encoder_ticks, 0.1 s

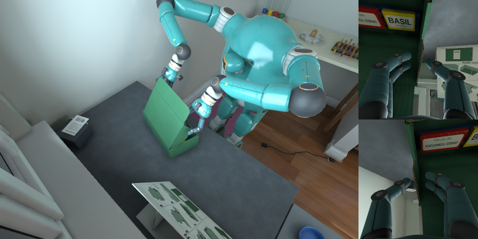R joints 110 60 -100 124 53 -68 13, 515 -131 168, 62 -1 -78, 4 100 3, 30, tips 0 -24 145, 12 23 147, -12 23 147. L joints 106 61 -96 124 52 -69 11, 516 138 168, 62 0 -78, -4 100 -3, 30, tips 0 24 145, 12 -22 146, -12 -23 147. Torso joints 469. Base. Camera 816 551 838, -34 -54 -77, -85 53 1
3299,2726,908,3454,2651,1276,2200,30,0,-24,145,12,23,147,-12,23,147,3258,2746,952,3459,2640,1259,2176,30,0,24,145,12,-22,146,-12,-23,147,469,0,0,2048

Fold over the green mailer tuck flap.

3305,2733,911,3467,2657,1269,2201,30,0,-24,145,12,22,147,-12,23,147,3265,2753,957,3473,2648,1251,2178,29,0,24,145,12,-22,146,-12,-22,147,469,0,0,2048
